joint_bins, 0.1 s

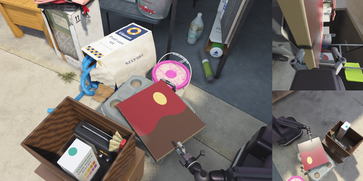R joints 55 5 5 -82 -58 -5, 259 -578 500, -38 -92 -11, -3 -11 99, 70. Torso joints 22. Camera 743 -475 1577, -48 -38 -79, -62 79 -1

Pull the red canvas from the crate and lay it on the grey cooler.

132 128 128 127 132 128 254 128
